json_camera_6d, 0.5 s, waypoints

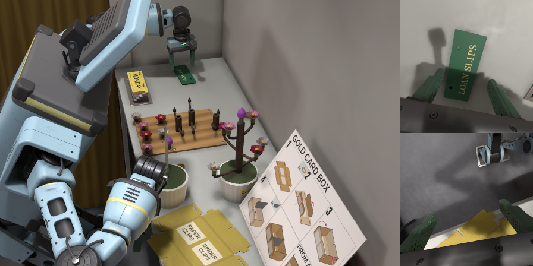R -166 261 1496, -20 79 58, -6 -60 80, 110. L -72 -276 2263, 0 80 59, -95 18 -26, 74. Base. Camera 1183, 0 -80 -60
{"right": {"position": [-0.166, 0.261, 1.496], "rotation": [-0.977, -0.131, -0.166, -0.056, -0.597, 0.800], "gripper": 0.110}, "left": {"position": [-0.072, -0.276, 2.263], "rotation": [0.317, 0.565, -0.762, -0.948, 0.185, -0.258], "gripper": 0.074}, "base": [0.000, 0.000, 0.000]}

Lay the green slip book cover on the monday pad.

{"right": {"position": [-0.166, 0.261, 1.495], "rotation": [-0.977, -0.131, -0.166, -0.056, -0.597, 0.800], "gripper": 0.110}, "left": {"position": [-0.066, -0.269, 2.273], "rotation": [0.317, 0.569, -0.759, -0.948, 0.194, -0.251], "gripper": 0.074}, "base": [0.000, 0.000, 0.000]}
